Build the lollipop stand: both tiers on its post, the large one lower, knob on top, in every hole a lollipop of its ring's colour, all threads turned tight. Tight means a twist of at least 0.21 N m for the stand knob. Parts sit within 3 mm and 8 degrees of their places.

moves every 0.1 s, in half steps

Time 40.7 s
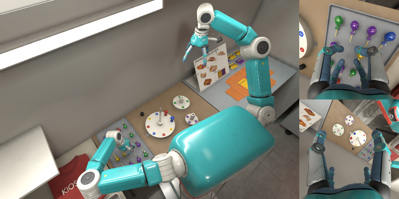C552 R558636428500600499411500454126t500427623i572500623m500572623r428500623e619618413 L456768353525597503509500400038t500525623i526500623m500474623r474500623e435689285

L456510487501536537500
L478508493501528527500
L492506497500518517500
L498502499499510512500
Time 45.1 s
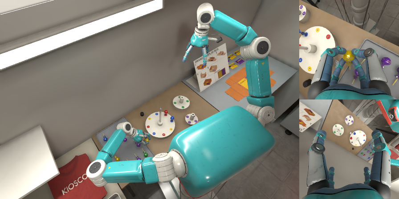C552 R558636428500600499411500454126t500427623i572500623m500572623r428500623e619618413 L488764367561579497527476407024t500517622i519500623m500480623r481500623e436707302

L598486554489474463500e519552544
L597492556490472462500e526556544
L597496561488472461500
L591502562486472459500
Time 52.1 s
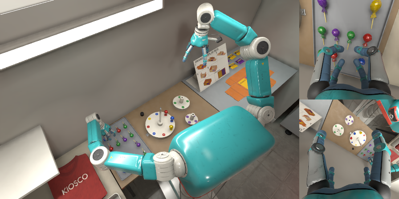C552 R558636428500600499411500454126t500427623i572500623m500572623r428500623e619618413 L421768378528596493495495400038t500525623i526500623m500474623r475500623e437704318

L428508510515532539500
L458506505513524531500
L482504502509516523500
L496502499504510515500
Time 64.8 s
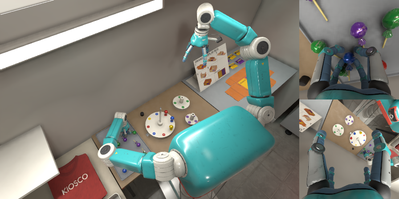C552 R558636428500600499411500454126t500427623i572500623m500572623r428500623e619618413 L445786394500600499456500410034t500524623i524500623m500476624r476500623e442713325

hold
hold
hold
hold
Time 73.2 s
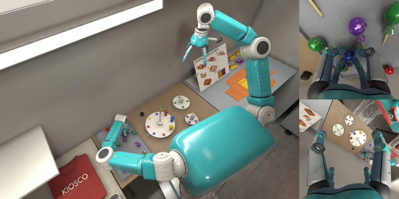C552 R558636428500600499411500454126t500427623i572500623m500572623r428500623e619618413 L444786395496599511455508411028t500520623i519500624m500479624r478500624e440713320

Lt500487494i484500491m500519491r518500491
Lt500490495i487500493m500516493r515500493
L501492498499498497500t500490496r514500494
L501488498498494492500i488500495
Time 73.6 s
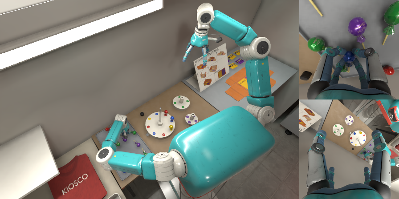C552 R558636428500600499411500454126t500427623i572500623m500572623r428500623e619618413 L444786395497599511455508411024t500519623i518500622m500481623r480500623e440713320

L502482501495490487500
L505478503492486483500
L513474506490482479500
L518470510489480473500
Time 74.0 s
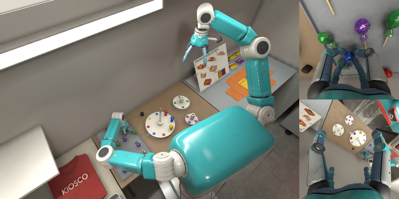C552 R558636428500600499411500454126t500427623i572500623m500572623r428500623e619618413 L445782396506600507464509407024t500519623i518500622m500481623r480500623e441712322

L524470514489478471500
L531472518487476469500
L538472523487474469500
L545470526486472467500
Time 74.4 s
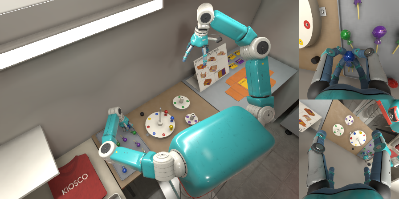C552 R558636428500600499411500454126t500427623i572500623m500572623r428500623e619618413 L453776400531595500485505401024t500519623i518500622m500481623r480500623e443713329

L557470534484470463500
L567472540482468459500e528508548
L576474544481466456500
L580474547481464456500t500489495i487500494m500516493r515500494
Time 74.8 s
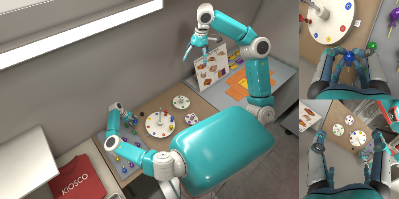C552 R558636428500600499411500454126t500427623i572500623m500572623r428500623e619618413 L467770409558581499509493401024t500519623i518500622m500481623r480500623e449715339

L581478548481464456500t500488494i485500492m500518491r516500492
L583482549481464456500t500487493i483500491m500520490r518500491
L582486546481464456500t500486493i482500491r519500490
L577488543481466456500m501521489
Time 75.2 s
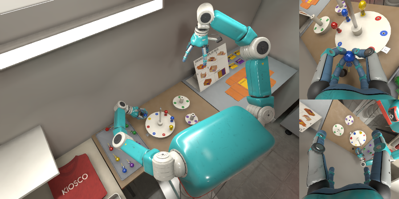C552 R558636428500600499411500454126t500427623i572500623m500572623r428500623e619618413 L486765420581558508530472409024t500518623i518500622m500481623r480500623e458721346

L567492536485468458500
L558494532485470461500
L550498526484470463500
L543500522485472466500e521532487
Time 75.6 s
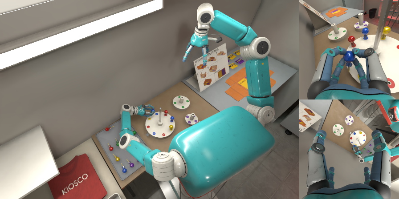C552 R558636428500600499411500454126t500427623i572500623m500572623r428500623e619618413 L499764428591533523538450422024t500518623i518500622m500481623r480500623e465729347

L535502516486474467500
L525502512487474469500
L517504507490478476500
L509504501493484481500
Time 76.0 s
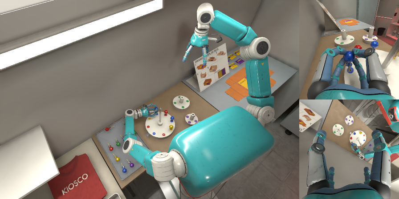C552 R558636428500600499411500454126t500427623i572500623m500572623r428500623e619618413 L505765431591516538538434435024t500518623i518500622m500481623r480500623e469736343

L504502501495490487500
L503500499497494491500i483499492m501521489
hold
hold
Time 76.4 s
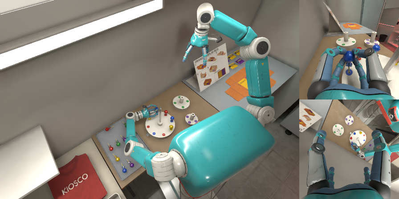C552 R558636428500600499411500454126t500427623i572500623m500572623r428500623e619618413 L506766432590510542536430439024t500518623i518500622m500481623r480500623e470739341

hold
L503500499500498500500
L506504499499498497500
L506506499
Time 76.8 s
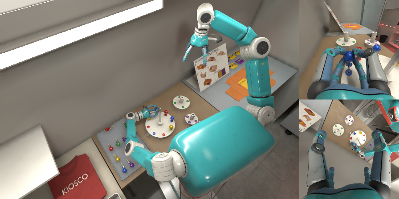C552 R558636428500600499411500454126t500427623i572500623m500572623r428500623e619618413 L506766432590509543536429439024t500518623i518500622m500481623r480500623e471739341

L503506499
L501506498
L501506498
L501508498
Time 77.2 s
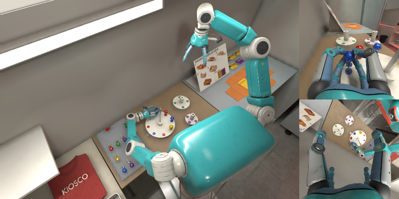C552 R558636428500600499411500454126t500427623i572500623m500572623r428500623e619618413 L506769432590509543536429439024t500518623i518500622m500481623r480500623e472739342

L501508498
L501506498
L501506498
L501508498
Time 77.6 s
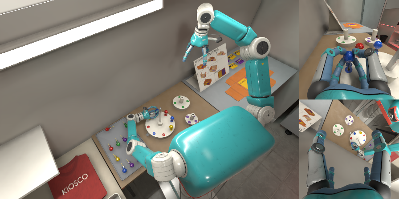C552 R558636428500600499411500454126t500427623i572500623m500572623r428500623e619618413 L506771432590509543536429439024t500518623i518500622m500481623r480500623e473739343

L501508498
L503506499
hold
L501498498i483499492m501521489r518499491
Li483499492m501521489r518499491
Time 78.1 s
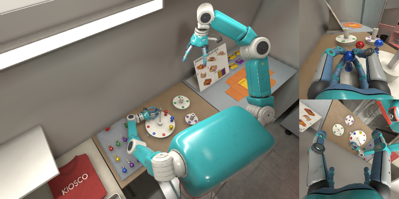C552 R558636428500600499411500454126t500427623i572500623m500572623r428500623e619618413 L506772432590509543536429439024t500518623i518500623m500481623r481500622e474739344

L501498498i483499492m501521489r518499491
Li483499492m501521489r518499491
Li483499492m502521489r518499491
Lt500493497i491499496m501511495r510499496
L499496497t500501500i499500500m500501500r501500500
L498496496t500502500i501500500m500499500r499500500
L496496495500502500500t500503500i503500500m500497500r498500500
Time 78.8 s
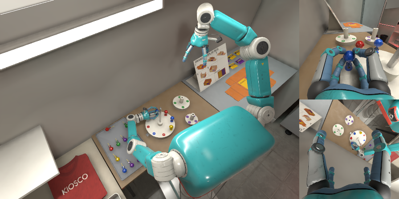C552 R558636428500600499411500454126t500427623i572500623m500572623r428500623e619618413 L506772432590509543536429439028t500520623i520500623m500479623r479500623e474739344

L492494494501504503500t500503500i504500500m500497500r497500500
L486490493501504506500t500504500i505500500m500495500r495500500
L478488485502506511500m500496500
L469486479504510515500t500503500i503500500
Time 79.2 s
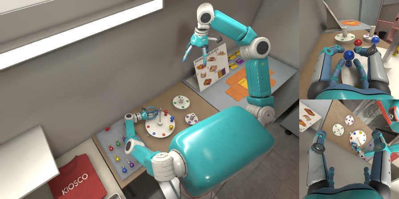C552 R558636428500600499411500454126t500427623i572500623m500572623r428500623e619618413 L502771429591514539538432437036t500524623i524500623m500475623r474500623e471738343

L453482466505514521500r499500500
L439478451505518528500
L429480433507524536500
L423480417509528540500e429462447
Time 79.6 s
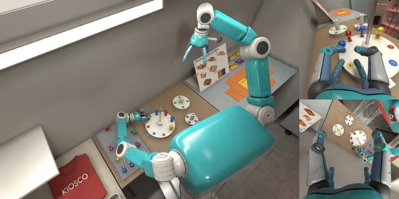C552 R558636428500600499411500454126t500427623i572500623m500572623r428500623e619618413 L490768420591530528541443429038t500526623i525500623m500474623r474500623e460733337

L423482410509528540500e430458439
L427486405510526538500e438460431
L431490402509526537500
L432494401508526539500
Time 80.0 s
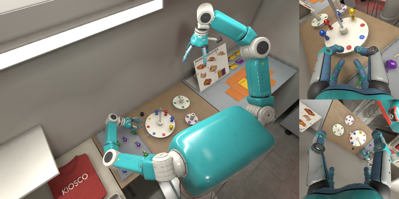C552 R558636428500600499411500454126t500427623i572500623m500572623r428500623e619618413 L472766396581558512540463416038t500526623i525500623m500474623r474500623e446724322

L433494399508526539500
L434496398508526539500
L436498399508526539500
L437500400508526539500
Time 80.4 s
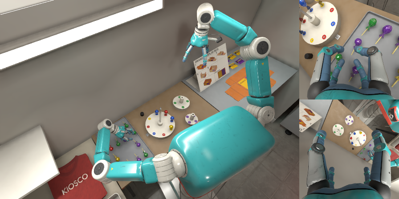C552 R558636428500600499411500454126t500427623i572500623m500572623r428500623e619618413 L459766376564577503533477408038t500526623i525500623m500474623r474500623e439715304

L437502400508526542500
L436502399509526544500
L439504401507528546500
L445508410508532549500
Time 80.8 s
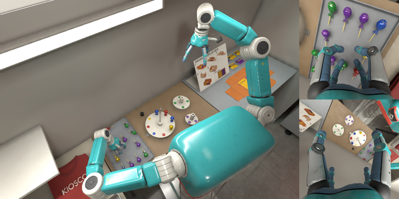C552 R558636428500600499411500454126t500427623i572500623m500572623r428500623e619618413 L442768352531595498516493402038t500526623i525500623m500474623r474500623e436702285

L458510430507530546500
L474508456505524539500
L487506477504518529500
L495504489502512518500
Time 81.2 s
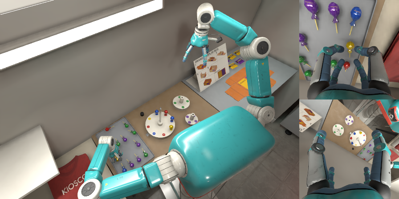C552 R558636428500600499411500454126t500427623i572500623m500572623r428500623e619618413 L436770343504600499499499400038t500526623i525500623m500474623r474500623e437692276

L499502494503506509500
L499500497501502506500
hold
L502498501500500500500
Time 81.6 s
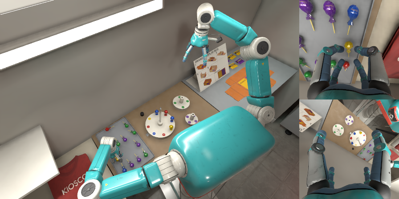C552 R558636428500600499411500454126t500427623i572500623m500572623r428500623e619618413 L436771343500600500498500400038t500526623i525500623m500474623r474500623e437692275

hold
L500498500
hold
L501506498
L501524498
L501540498e500524507
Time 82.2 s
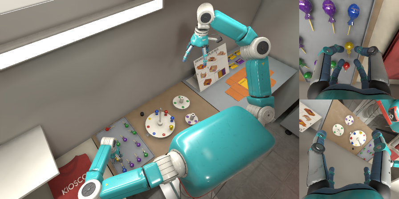C552 R558636428500600499411500454126t500427623i572500623m500572623r428500623e619618413 L436773343501600500498500400038t500526623i525500623m500474623r474500623e437694276

L502552501502500501500
L502548501
L501538498
L501522498
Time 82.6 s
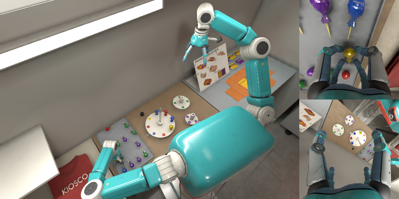C552 R558636428500600499411500454126t500427623i572500623m500572623r428500623e619618413 L436784343500600500498500400038t500526623i525500623m500474623r474500623e438700277

L501510498
hold
hold
L500498500
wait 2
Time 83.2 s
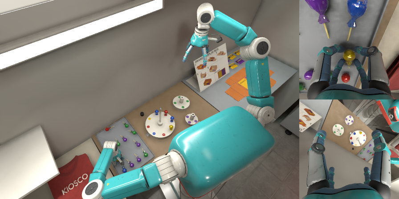C552 R558636428500600499411500454126t500427623i572500623m500572623r428500623e619618413 L436786343500600500498500400038t500526623i525500623m500474623r474500623e438701277

Lt500495500i495500500m500505500r505500500
hold
Lt500495500i495500500m500505500r505500500
Lt500495500i495500500m500506500r505500500
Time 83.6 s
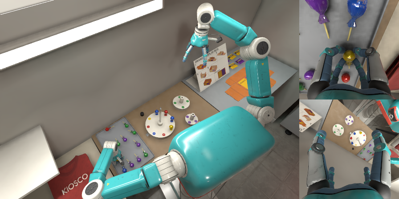C552 R558636428500600499411500454126t500427623i572500623m500572623r428500623e619618413 L436786343500600500498500400030t500521623i522500623m500478623r478500623e438701277

Lt500495500i495500500m500505500r505500500
Lt500499500i499500500m500503500r505500500
Lt500497498i495500497m500506497r505500497
Lt500491496i487500494m500513494r512500494
Lt500487494i481500491m500518491r517500491
Lt500490495i485500493m500514493r514500493
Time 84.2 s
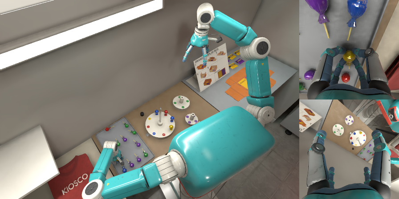C552 R558636428500600499411500454126t500427623i572500623m500572623r428500623e619618413 L436786343500600500498500400025t500519623i519500623m500481623r481500623e438701277

L501496498498500499500i486500494r513500494
L501492498499496494500
L503488502498492489500r514500494
L508484506497488483500t500490496i485500493m500515493
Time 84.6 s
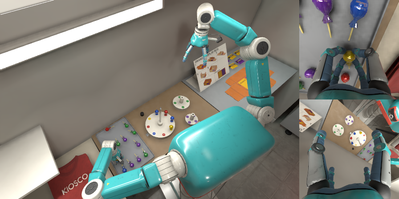C552 R558636428500600499411500454126t500427623i572500623m500572623r428500623e619618413 L437785343504600499501499400024t500519623i519500623m500481623r481500623e438701278

L519476515494484477500
L531468526491480470500t500489495r515500493
L547462541490476464500i484500492m500516492
L563458560489472459500r515500493
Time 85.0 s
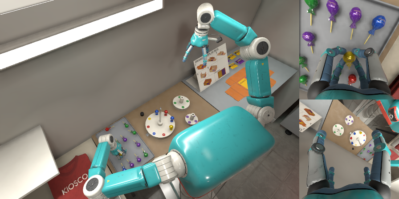C552 R558636428500600499411500454126t500427623i572500623m500572623r428500623e619618413 L446777351530595496517490402023t500518623i518500623m500482623r481500623e437704283

L573458574489470459500
L578460581491472460500t500489495
L576464588491474463500i483500492m500517492r517500492
L573470593490474464500t500487494i482500491m500519491r518500491
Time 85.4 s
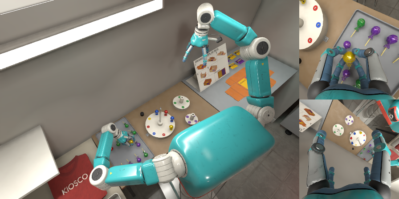C552 R558636428500600499411500454126t500427623i572500623m500572623r428500623e619618413 L463769370557582498532476409023t500518623i518500622m500482623r482500623e438713297

L569474595490476464500
L567478598493476464500
L563482600493474464500
L559484602493474464500
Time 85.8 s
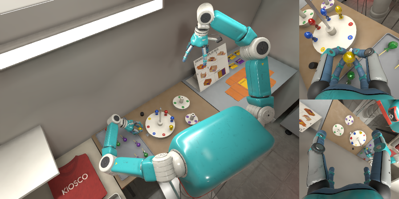C552 R558636428500600499411500454126t500427623i572500623m500572623r428500623e619618413 L477765392577563506540460418023t500518623i518500622m500482623r482500623e443722315

L556490603491474463500
L553496604491472460500
L547500595491470460500
L537506578491470463500
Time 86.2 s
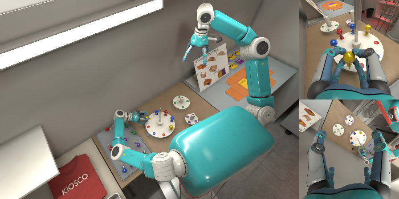C552 R558636428500600499411500454126t500427623i572500623m500572623r428500623e619618413 L488764414590538520541441430023t500518623i518500622m500482623r482500623e454730332

L524508555494476467500
L513508531495482475500
L507506514497486483500
L502504504498490489500
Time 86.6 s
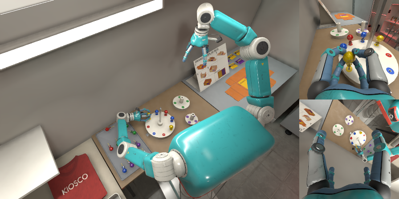C552 R558636428500600499411500454126t500427623i572500623m500572623r428500623e619618413 L491766421592523531538432438023t500518623i518500622m500482623r482500623e461734337

L500500500500494493500
L501500498
hold
L501498498500500500500
hold
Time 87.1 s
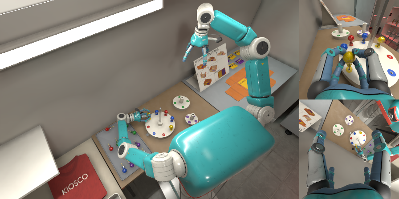C552 R558636428500600499411500454126t500427623i572500623m500572623r428500623e619618413 L491766421592521533538431438023t500518623i518500622m500482623r482500623e462735337

L501496498
hold
L501498498
L502500497503500499500
